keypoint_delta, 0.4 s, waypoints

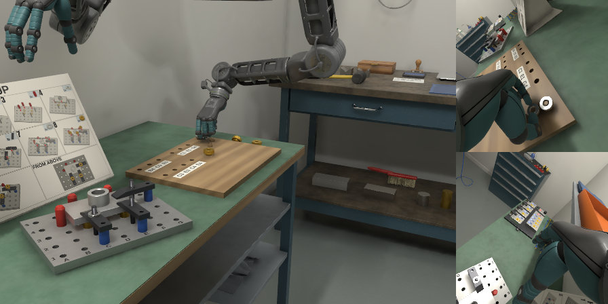R -317 101 850, 0 100 0, -38 0 -93, 96, tips 15 -12 123, 21 106 124, 4 106 125, -13 107 122. L -64 452 1455, 1 100 0, 45 0 89, 8, tips 17 -30 106, 18 -63 107, 6 -44 66, -10 -41 58. Base. Camera 471, 0 32 95, 100 -1 0

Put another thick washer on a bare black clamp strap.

L499494500496500493504500508t500497499i500505499m500500498r500499499
